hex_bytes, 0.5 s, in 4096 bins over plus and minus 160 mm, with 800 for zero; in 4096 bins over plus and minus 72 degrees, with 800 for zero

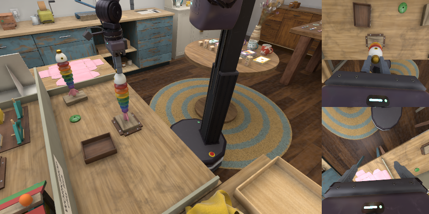R -172 178 1224, -1 100 0, 12 1 -99, 110. L -171 320 661, 0 100 0, -45 0 89, 24. Camera 626, 0 61 79, 100 0 0

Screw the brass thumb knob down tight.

8007FF8008008008000007FC7F9802803802DE3DFF
